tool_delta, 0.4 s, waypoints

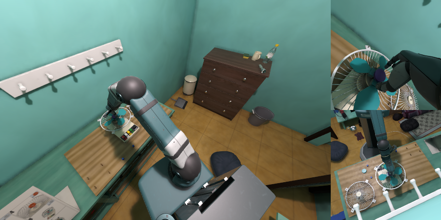R -406 693 532, 0 100 0, -75 -1 67, 33, tips 13 14 124, 16 81 126, 6 43 67. Base. Camera 1666, 0 77 64, 100 0 0

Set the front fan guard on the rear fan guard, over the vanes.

R484444478501500503529t502480500i500518500m500500508 B500500500
